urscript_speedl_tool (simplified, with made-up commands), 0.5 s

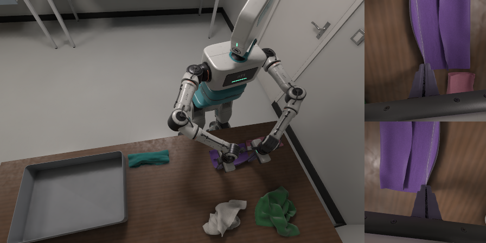R 292 1053 318, 0 100 1, 25 1 -97, 2. L 491 1054 369, 0 100 1, -25 -1 97, 2. Base. Camera 1888, 5 86 51, 100 -6 0

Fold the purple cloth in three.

right: speedl(in_tool([0.001, -0.068, -0.039, -0.30, 0.00, 0.00]), a=5)
right: rq_move(254)
left: speedl(in_tool([-0.002, 0.068, -0.040, 0.30, -0.01, 0.00]), a=5)
left: rq_move(252)
set_base([0.000, 0.000, 0.000])
